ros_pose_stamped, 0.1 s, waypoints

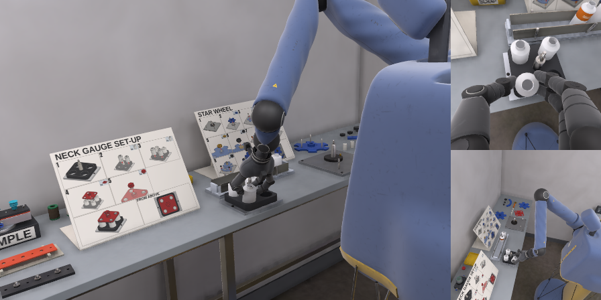R 611 127 76, 59 -14 -80, -16 -99 5, 31, tips 0 -27 176, 15 24 178, -15 29 177. Base. Camera -526 883 629, 82 -49 -29, -52 -85 -6
pose: {position: {x: 0.6113, y: 0.1269, z: 0.0757}, orientation: {x: 0.945, y: -0.071, z: 0.315, w: 0.048}}
gripper: {position: 0.0313}
thumb: {thumb_x: 0.0000, thumb_y: -0.0274, thumb_z: 0.1760}
index: {index_x: 0.0152, index_y: 0.0238, index_z: 0.1778}
middle: {middle_x: -0.0152, middle_y: 0.0291, middle_z: 0.1774}
base: {forward: 0.0000, left: 0.0000, turn_left: 0.000}

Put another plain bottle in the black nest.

pose: {position: {x: 0.6186, y: 0.1250, z: 0.0673}, orientation: {x: 0.957, y: -0.071, z: 0.277, w: 0.044}}
gripper: {position: 0.0164}
thumb: {thumb_x: 0.0000, thumb_y: -0.0145, thumb_z: 0.1721}
index: {index_x: 0.0152, index_y: 0.0131, index_z: 0.1748}
middle: {middle_x: -0.0152, middle_y: 0.0186, middle_z: 0.1747}
base: {forward: -0.0005, left: 0.0005, turn_left: 0.000}
